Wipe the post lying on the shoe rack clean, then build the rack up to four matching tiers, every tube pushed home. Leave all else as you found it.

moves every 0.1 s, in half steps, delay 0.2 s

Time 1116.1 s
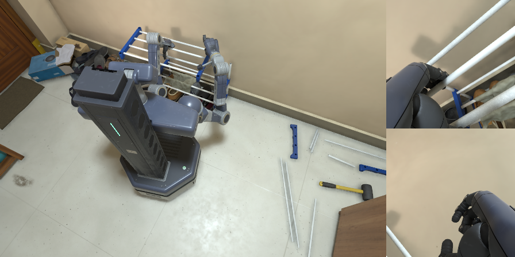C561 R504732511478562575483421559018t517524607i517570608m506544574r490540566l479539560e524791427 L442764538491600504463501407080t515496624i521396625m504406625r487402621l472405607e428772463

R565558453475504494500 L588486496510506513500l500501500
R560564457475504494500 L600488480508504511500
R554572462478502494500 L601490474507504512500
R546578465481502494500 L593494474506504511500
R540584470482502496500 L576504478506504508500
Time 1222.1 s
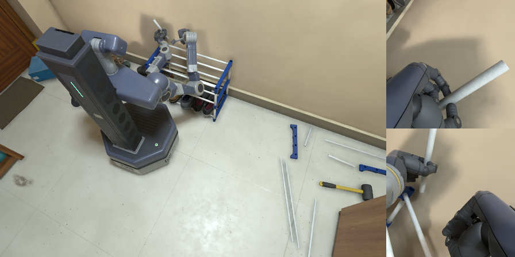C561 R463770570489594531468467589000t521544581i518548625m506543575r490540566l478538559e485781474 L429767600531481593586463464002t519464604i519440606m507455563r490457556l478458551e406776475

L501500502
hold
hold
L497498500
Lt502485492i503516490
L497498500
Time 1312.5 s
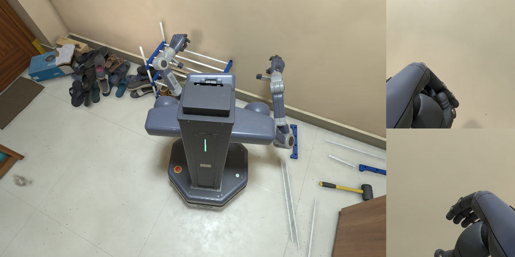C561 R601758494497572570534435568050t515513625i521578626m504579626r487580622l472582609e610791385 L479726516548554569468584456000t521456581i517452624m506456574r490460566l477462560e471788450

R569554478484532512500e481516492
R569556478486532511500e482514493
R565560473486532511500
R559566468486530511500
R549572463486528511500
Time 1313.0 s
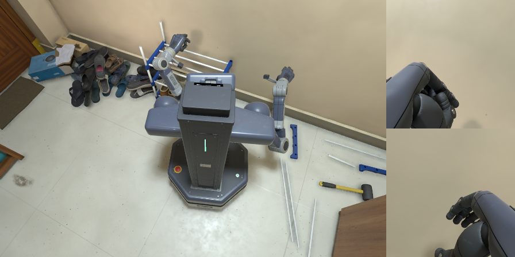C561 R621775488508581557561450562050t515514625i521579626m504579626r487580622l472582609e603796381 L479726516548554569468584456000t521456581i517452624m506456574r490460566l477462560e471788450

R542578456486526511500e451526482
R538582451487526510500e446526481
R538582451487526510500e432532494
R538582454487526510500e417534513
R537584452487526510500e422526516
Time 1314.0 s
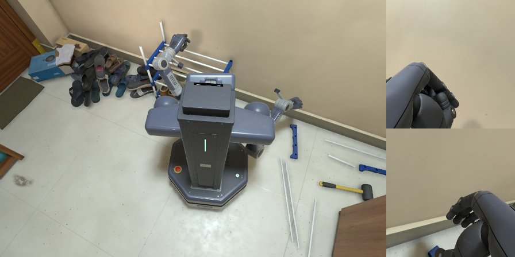C561 R644821462513595529593478530050t515514625i521579626m504579626r487580622l472582609e572810380 L479726516548554569468584456000t521456581i517452624m506456574r490460566l477462560e471788450

R538584451487526510500
R538584451487526510500
R539582453487526510500
R541582451487526510500e536492498
R541582451487526510500
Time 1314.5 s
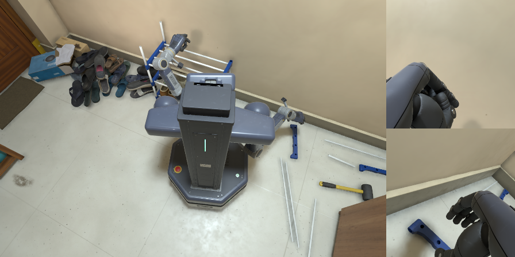C561 R655845448508599514599490508050t515514625i521579626m504579626r487580622l472582609e571810381 L479726516548554569468584456000t521456581i517452624m506456574r490460566l477462560e471788450

R538580454487526510500
R533572457489524508500
R526554468492518506500
R517534480495510504500
R507514490497504500500
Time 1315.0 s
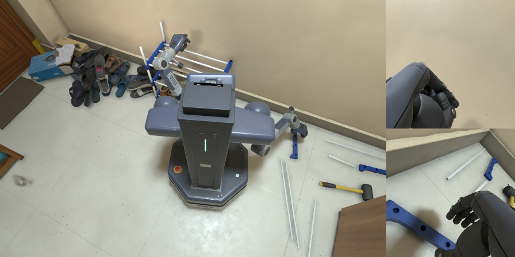C561 R665867435501600502599499485050t515514625i521579626m504579626r487580622l472582609e581808382 L479726516548554569468584456000t521456581i517452624m506456574r490460566l477462560e471788450

R502502496499502498500
hold
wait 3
R500496500
hold
hold
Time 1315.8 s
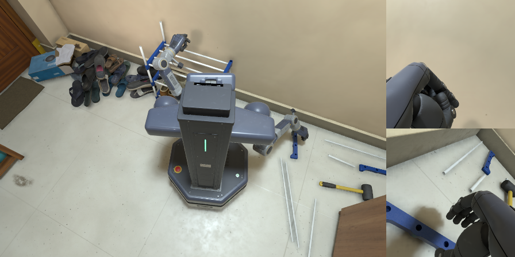C561 R667870433500600500598500482050t515514625i521579626m504579626r487580622l472582609e584807383 L479726516548554569468584456000t521456581i517452624m506456574r490460566l477462560e471788450

hold
R503510500
R506524498
R508540497
R509552496
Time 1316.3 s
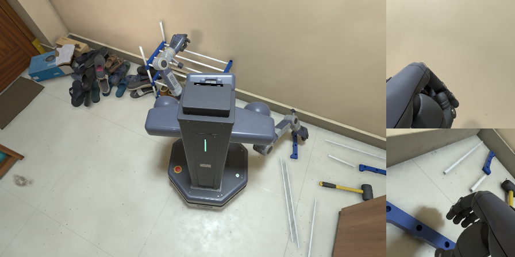C561 R667872433500600500598500482050t515514625i521579626m504579626r487580622l472582609e584807383 L479726516548554569468584456000t521456581i517452624m506456574r490460566l477462560e471788450

R509554496501502502500
R508550497e530488513
R504544499500500500500
R502536499
R500524500
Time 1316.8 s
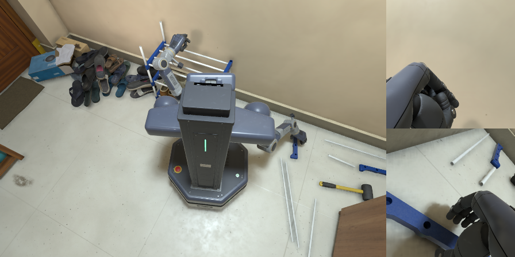C561 R669886432499600500598501481050t515514625i521579626m504579626r487580622l472582609e590804386 L479726516548554569468584456000t521456581i517452624m506456574r490460566l477462560e471788450

R500516500
R500506500
hold
hold
hold
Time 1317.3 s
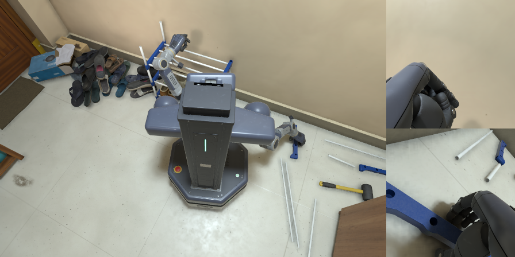C561 R669892432499600500598501481050t515514625i521579626m504579626r487580622l472582609e593803389 L479726516548554569468584456000t521456581i517452624m506456574r490460566l477462560e471788450

Rt500505500i500495500m500495500r500495500l500496500
hold
Ri500494500m500495500r500495500l500496500
Rt500505500i500494500m500495500r500495500l500496500
Rt500505500i500494500m500495500r500494500l500495500
Ri500494500m500495500r500494500
Rt500505500i500494500m500494500r500494500l500495500
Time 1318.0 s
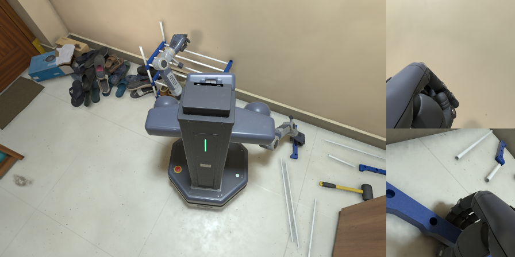C561 R669892432499600500598501481039t515519625i521572626m504573626r487574622l472577609e593803389 L479726516548554569468584456000t521456581i517452624m506456574r490460566l477462560e471788450

Rt500505500i500494500m500495500r500494500l500495500
Rt500506500i500493500m500494500r500494500l500495500
Rt500503500i500498500m500494500r500494500l500495500
Rt500503499i500497499m500499499r500499500l500494500
Rt500511497i500494498m500499499r500498499l500491500
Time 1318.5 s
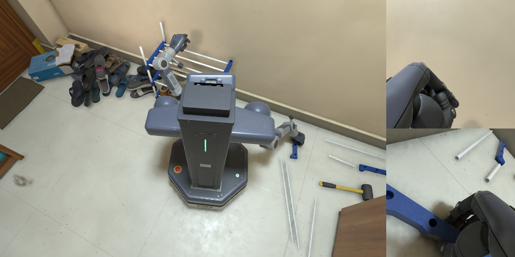C561 R669891432499600500598501481025t515525625i521564626m504565626r487565622l472569609e593803389 L479726516548554569468584456000t521456581i517452624m506456574r490460566l477462560e471788450

Rt501519494i500491497m500498498r501497499
Rt502524493i499488496m500495498
hold
Rt501522494m500494498r500496499
Ri500487496
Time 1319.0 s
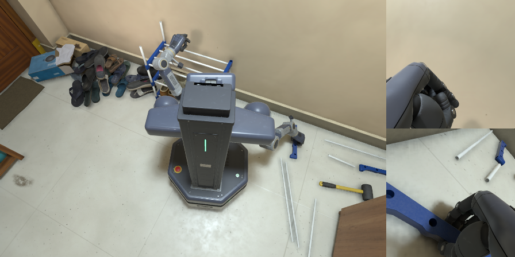C561 R669892432499600500598501481022t516527624i521563626m504564625r488564622l472560609e593803389 L479726516548554569468584456000t521456581i517452624m506456574r490460566l477462560e471788450

hold
hold
R500486500
R500472500
R500456500
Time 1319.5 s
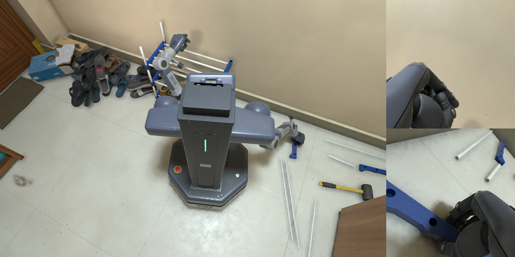C561 R669891432499600500598501481022t516527625i521563626m504564625r487563622l472559609e593803389 L479726516548554569468584456000t521456581i517452624m506456574r490460566l477462560e471788450

R498442501
R493432510500494500500
R483430523500486500500
R469428541502476499500
R457428555503470498500e475510487
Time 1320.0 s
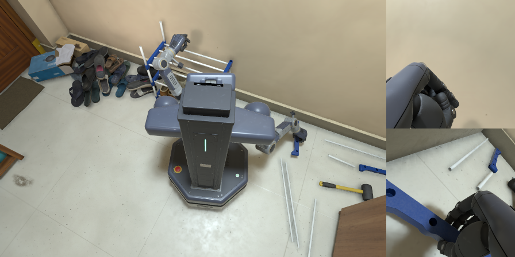C561 R668877434500600500599500484022t516527625i521563626m504564625r487563622l472559609e588805385 L479726516548554569468584456000t521456581i517452624m506456574r490460566l477462560e471788450

R452430562503466498500
R451428565503464498500
R451428565502464499500
R451428565502464499500
R450428566503462498500
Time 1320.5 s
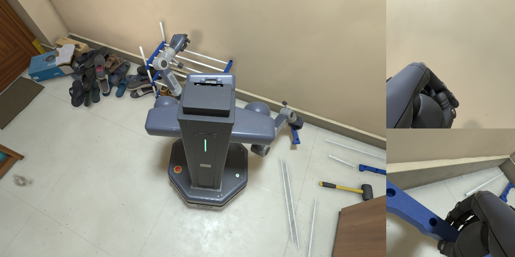C561 R656857450502600503599498515022t516527625i521563626m504564625r487563622l472559609e581808382 L479726516548554569468584456000t521456581i517452624m506456574r490460566l477462560e471788450

R451428565503462498500
R453428563503464498500e532490506
R451428565503464498500e542484509
R451428565503464498500
R450430563503464500500
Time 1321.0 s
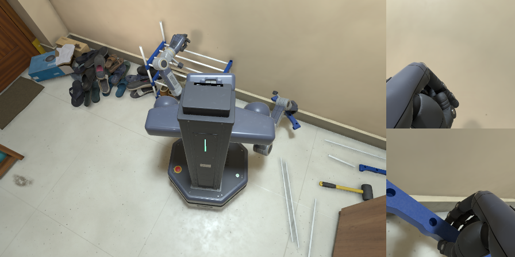C561 R643838468503600505588495548022t516527625i521563626m504564625r487563622l472559609e584807383 L479726516548554569468584456000t521456581i517452624m506456574r490460566l477462560e471788450

R445438557503464500500t500521493m500495498r501496498
R438448547503464498500
R428462537503462498500e513492508
R422472529503462498500e507496502
R421476525503464498500r500498499e502500503
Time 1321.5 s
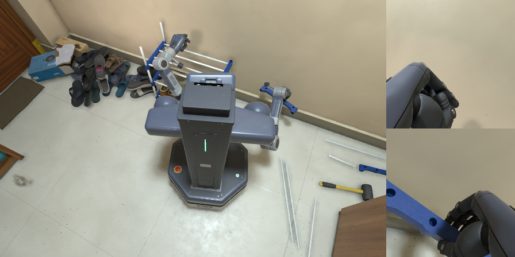C561 R627822483502600508566492575022t516527625i521563626m504564625r488563622l472559609e594802388 L479726516548554569468584456000t521456581i517452624m506456574r490460566l477462560e471788450

R417480523504464499500e502500506
R417480523504462499500
R418478524503462498500
R418478524502462499500
R417480523502464499500
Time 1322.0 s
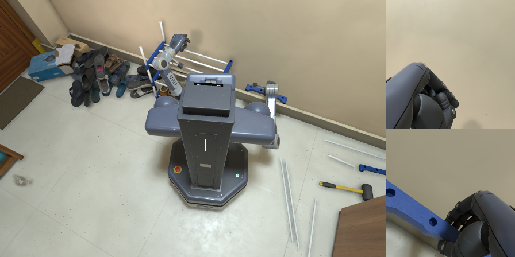C561 R604816491501599512535489593022t516527624i521563626m504564625r488563621l472559609e595802389 L479726516548554569468584456000t521456581i517452624m506456574r490460566l477462560e471788450

R417480523503464498500e518486524
R418480524503462498500
R421480522503464498500
R426480521504466499500
R442484516503474500500t499521494l501500500
